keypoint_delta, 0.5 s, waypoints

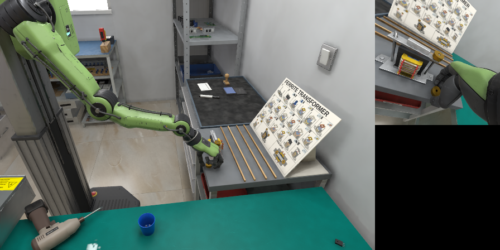R 83 655 718, 2 100 0, 99 -2 -13, 33, tips 15 24 124, 24 71 126, 7 72 125, -10 40 66. Base. Camera 1519, 0 54 84, 100 1 0

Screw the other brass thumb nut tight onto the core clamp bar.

R501500500510500498488500501t500505500i500492500m500495500r500500500 B500500500
